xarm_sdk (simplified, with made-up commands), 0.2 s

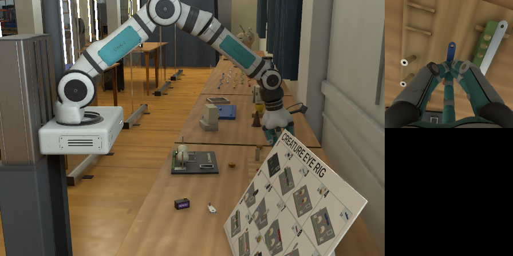R 726 93 89, 24 3 -97, -70 -68 -20, 0, tips 0 -8 148, 9 -3 147, 5 8 147, -4 7 148, -8 -3 147. Base. Camera 401 -1312 551, 1 96 -26, 100 -1 0
arm.set_servo_cartesian([726.2, 93.0, 89.2, -168.6, -8.0, -47.3])
arm.set_gripper_position(2)
arm.move_thumb(0.0, -7.5, 147.8)
arm.move_index(8.8, -2.6, 147.1)
arm.move_middle(4.6, 7.7, 147.3)
arm.move_ring(-4.5, 6.6, 148.1)
arm.move_little(-7.9, -2.6, 147.1)
base.move(0.0, 0.0, 0.0)

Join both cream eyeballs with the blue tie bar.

arm.set_servo_cartesian([674.9, 109.7, 92.3, -167.9, -12.9, -32.7])
arm.set_gripper_position(0)
arm.move_thumb(0.0, 1.9, 142.4)
arm.move_index(3.6, -0.7, 144.1)
arm.move_middle(-2.8, -0.4, 140.8)
arm.move_ring(3.1, -3.9, 140.6)
arm.move_little(-2.5, -0.9, 143.6)
